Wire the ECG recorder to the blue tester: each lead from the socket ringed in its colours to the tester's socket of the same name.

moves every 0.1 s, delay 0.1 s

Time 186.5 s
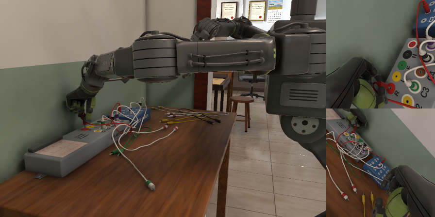C513 R518532520500600500400500507013t517527606i518567608m506543574r490540566l478539559e591480579 L436560472484599500563510423001t517466607i519445609m506455563r490457556l478458551e499505389

L501503499
L501502500
hold
hold
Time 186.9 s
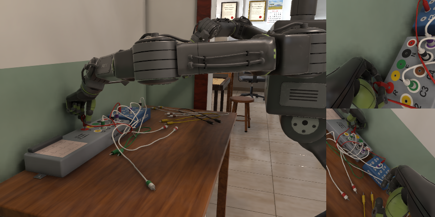C513 R518532520500600500400500507013t517527606i518567608m506543574r490540566l478539559e591480579 L436562472484599501563511423001t517466607i519445609m506455563r490457556l478458551e499506389

hold
L501502499
L501505499
L501507499
L501509499
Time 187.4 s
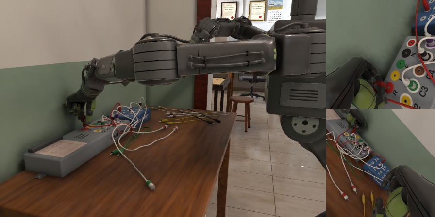C513 R518532520500600500400500507013t517527606i518567608m506543574r490540566l478539559e591480579 L436562472484599501563511423001t517466607i519445609m506455563r490457556l478458551e499506389

L501509499
L501511499
L501513499
L501515499
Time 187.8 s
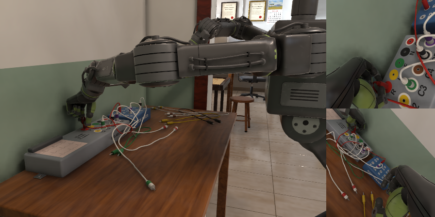C513 R518532520500600500400500507013t517527606i518567608m506543574r490540566l478539559e591480579 L436564472483599501563511423001t517466607i519445609m506455563r490457556l478458551e499507390

L501515499
L502516499
L502518499499500499500
hold
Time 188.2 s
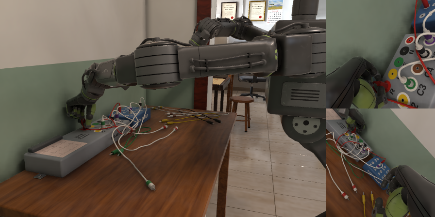C513 R518532520500600500400500507013t517527606i518567608m506543574r490540566l478539559e591480579 L436565472483599502563512423001t517466606i519444608m506455563r490457556l478458551e499508390

hold
hold
R499506498500502500500 L502509499t503482493i503519491r500500501
R499514495499504500500 L502503499t503496507i500503507m500501505r500501502l501502502
